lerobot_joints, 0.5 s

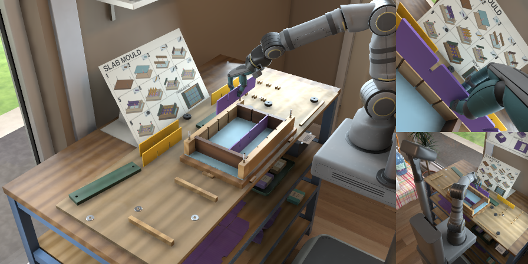R joints -31 3 -2 112 -28 33 43, 466 183 172, 0 -1 -100, 100 7 0, 0, tips 13 32 104, 18 45 105, 3 45 105. Torso joints 541. Base. Camera -186 1286 879, 49 -67 -56, -81 -59 -1
{"j1.pos": -31.0, "j2.pos": 2.9, "j3.pos": -2.5, "j4.pos": 112.4, "j5.pos": -27.6, "j6.pos": 33.4, "j7.pos": 43.2, "grip.pos": 0, "thumb_x.pos": 13.1, "thumb_y.pos": 32.0, "thumb_z.pos": 103.9, "index_x.pos": 18.0, "index_y.pos": 44.7, "index_z.pos": 105.3, "middle_x.pos": 3.4, "middle_y.pos": 44.6, "middle_z.pos": 104.7, "t1.pos": 541.4, "forward.pos": 0.0, "left.pos": 0.0, "turn_left.pos": 0.0}

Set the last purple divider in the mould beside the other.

{"j1.pos": -37.6, "j2.pos": 7.4, "j3.pos": 1.4, "j4.pos": 113.5, "j5.pos": -39.2, "j6.pos": 33.9, "j7.pos": 63.0, "grip.pos": 0, "thumb_x.pos": 14.0, "thumb_y.pos": 39.2, "thumb_z.pos": 101.7, "index_x.pos": 17.3, "index_y.pos": 38.5, "index_z.pos": 102.7, "middle_x.pos": 3.5, "middle_y.pos": 42.5, "middle_z.pos": 103.7, "t1.pos": 541.4, "forward.pos": 0.0, "left.pos": -0.1, "turn_left.pos": 0.0}
